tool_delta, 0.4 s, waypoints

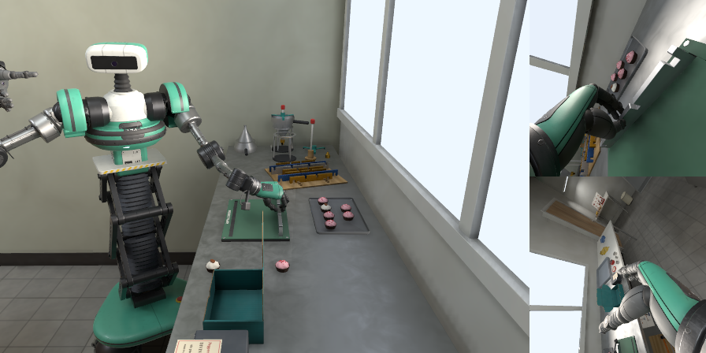R -675 134 1103, 97 4 -23, -22 40 -89, 96, tips 15 -12 123, 21 106 124, 4 106 125, -13 107 122, -28 104 102. L 49 614 1327, 23 84 49, -97 25 3, 6, tips 15 -36 124, 23 -58 126, 6 -56 125, -10 -43 56, -22 -42 51. Base. Camera 660, 0 35 94, 100 0 0

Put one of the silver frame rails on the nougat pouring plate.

R500500500 L499500499500500500505t500503500i499497499m500497500r500501500l500500500 B500500500
